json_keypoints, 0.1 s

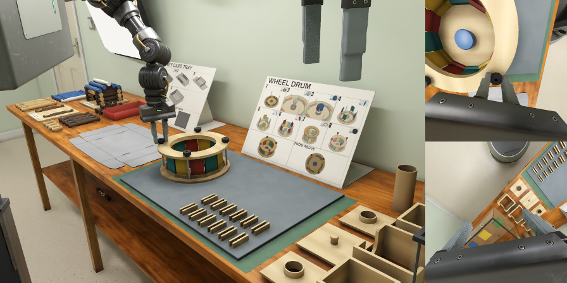R 539 -285 472, 0 0 -100, 0 100 0, 110. L 281 489 116, 0 0 -100, -96 -28 0, 24. Base. Camera 358 -732 552, 7 93 -35, 99 -10 -6
{"right": {"points": [539.4, -284.7, 591.6, 539.4, -349.6, 471.6, 539.5, -219.6, 471.6]}, "left": {"points": [281.4, 489.3, 236.3, 260.4, 482.9, 116.3, 302.4, 495.3, 116.3]}, "base": [0.0, 0.0, 0.000]}

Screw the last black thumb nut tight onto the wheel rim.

{"right": {"points": [539.7, -284.3, 591.6, 539.6, -349.2, 471.6, 539.7, -219.2, 471.6]}, "left": {"points": [281.4, 489.2, 235.3, 253.2, 480.5, 115.3, 309.5, 497.6, 115.3]}}
